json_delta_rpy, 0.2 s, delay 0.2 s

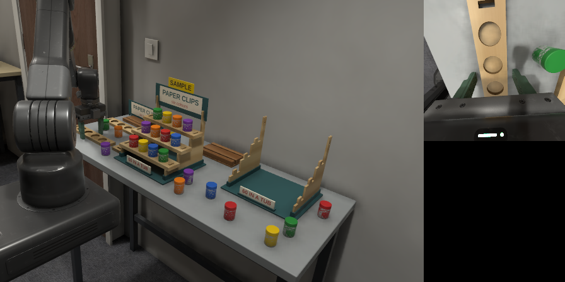R 408 407 833, 0 0 -100, 100 0 0, 70. Base. Camera -256 -732 1358, 73 57 -38, 64 -76 9

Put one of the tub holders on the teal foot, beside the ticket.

{"arm": {"rotation": {"roll": -0.1, "pitch": 0.2, "yaw": 0.0}, "grip": 0.35}}
